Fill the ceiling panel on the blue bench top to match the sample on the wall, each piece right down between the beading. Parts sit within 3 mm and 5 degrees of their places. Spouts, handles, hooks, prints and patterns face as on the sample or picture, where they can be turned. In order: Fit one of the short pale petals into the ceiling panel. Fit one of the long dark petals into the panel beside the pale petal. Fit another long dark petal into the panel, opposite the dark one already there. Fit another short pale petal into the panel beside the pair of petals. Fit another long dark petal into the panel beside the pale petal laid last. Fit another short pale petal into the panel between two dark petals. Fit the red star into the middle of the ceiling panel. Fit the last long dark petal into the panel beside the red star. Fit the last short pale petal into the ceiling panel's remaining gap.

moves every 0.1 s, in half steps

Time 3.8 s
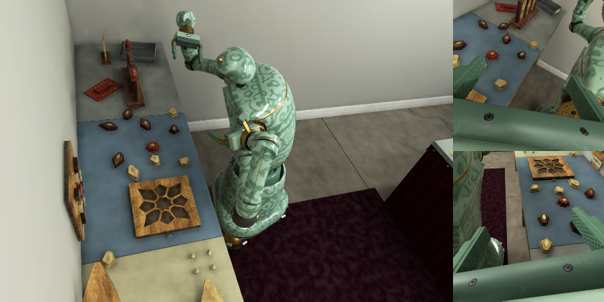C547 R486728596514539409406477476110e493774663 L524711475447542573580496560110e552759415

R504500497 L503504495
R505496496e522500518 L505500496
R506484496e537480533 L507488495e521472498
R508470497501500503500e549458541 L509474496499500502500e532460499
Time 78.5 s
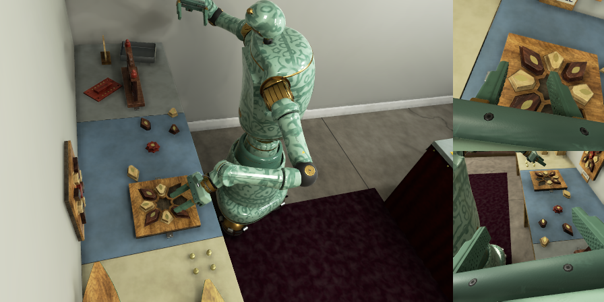C547 R488693619514539409406477476110e516725699 L488764428422557474470503595053e603738449

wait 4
L500502496
hold
hold
hold
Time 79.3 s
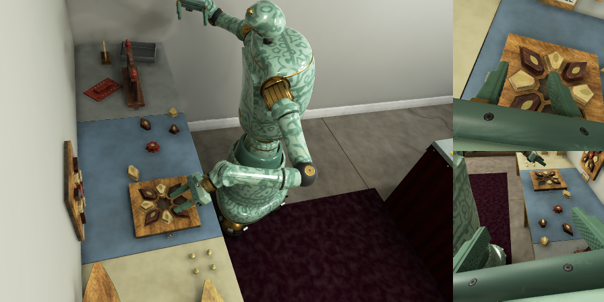C547 R488693619514540409406477476110e516725699 L488764428422557474470502595053e602738449

L501504498502502501500
L497504505504504502500
L491502518504508505500
L482500531507512508500
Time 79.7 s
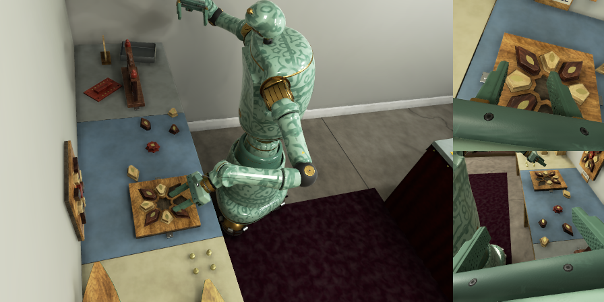C547 R488693619514540409406477476110e516725699 L486764430420556477473500596053e602738449

L477498544510516512500
L470492559512522515500
L463488571516524522500
L461478581518526527500
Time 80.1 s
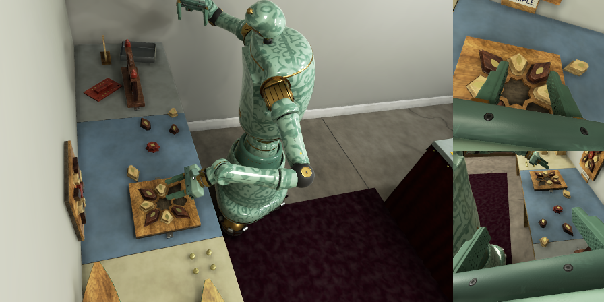C547 R488693619514540409406477476110e516725699 L479762443412547494488489599053e600740449

L460466587520528531500
L461454590525528535500
L463444589526524541500
L466434584529520544500e468540515
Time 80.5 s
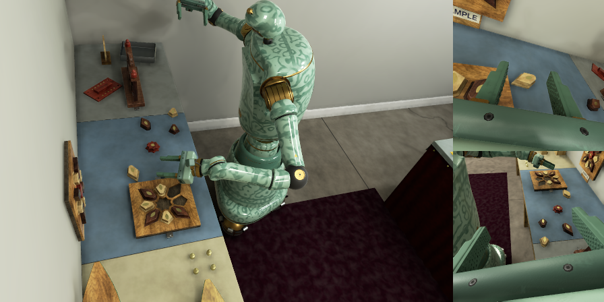C547 R488693619514540409406477476110e516725699 L470752463404522517511472595053e595745450

L471426575533514546500e462540517
L474424559535508545500e460534513
L477422549536502543500e453522505
L476426537541498539500e445512501
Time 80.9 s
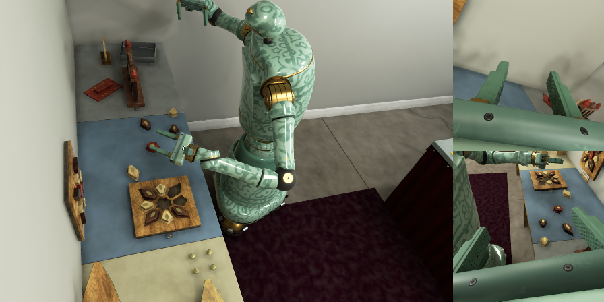C547 R488693619514540409406477476110e516725699 L463734480404484524529455585053e587754454

L476440524541490530500e442498495
L477454519539486525500e437494495
L473478513537482510500e431496498
L469496513532480499500e429498502
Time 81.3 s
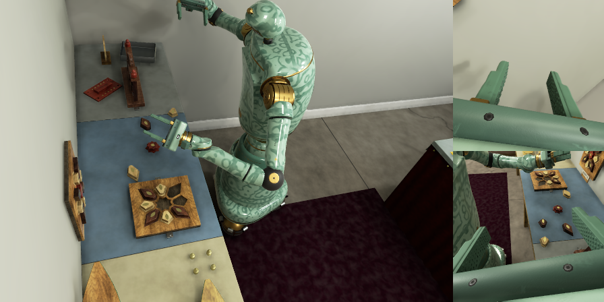C547 R488693619514540409406477476110e516725699 L457723485407464506530436571053e575755454

L467518517525478486500e427498507
L469538525520480474500e425496511
L473554535513484466500e426494513
L477566544503488459500e424492517
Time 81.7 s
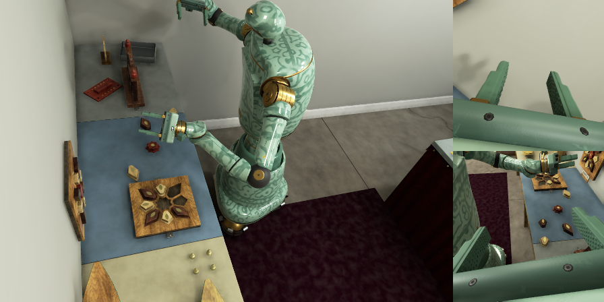C547 R488693619514540409406477476110e516725699 L450728490403477489511424564053e562754455

L487574552495490453500e425490520
L498576555486496448500e428488522
L507574556479500449500e431486521
L516574551472504450500e434484523
